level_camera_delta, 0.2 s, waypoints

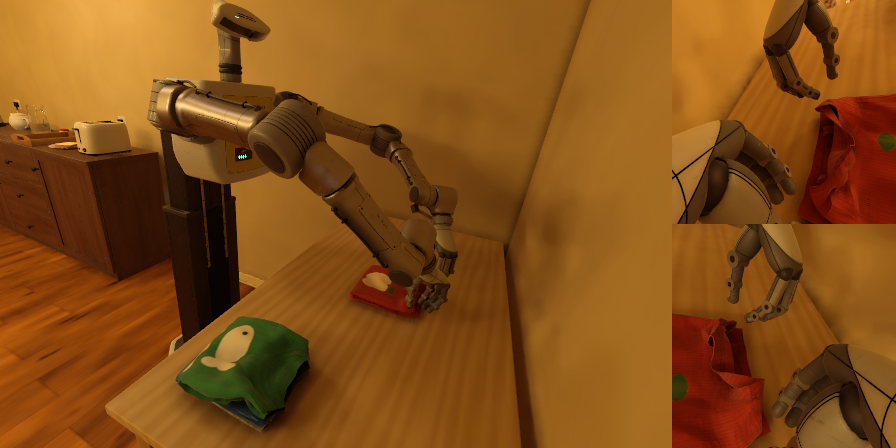R 251 488 663, -17 98 7, 92 12 38, 27, tips 15 29 134, 25 72 136, 6 72 135, -11 73 131. L 332 489 830, -17 98 8, -25 -12 96, 25, tips 15 -30 134, 25 -71 135, 7 -71 135, -11 -72 131. Base. Camera 1313, 3 39 92, 100 -8 0

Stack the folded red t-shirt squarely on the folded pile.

R492484489498494494505t499496500i500504500m500504500r500504500 L503484513496505495505t499504500i500495500m500496500r500496500 B500500500
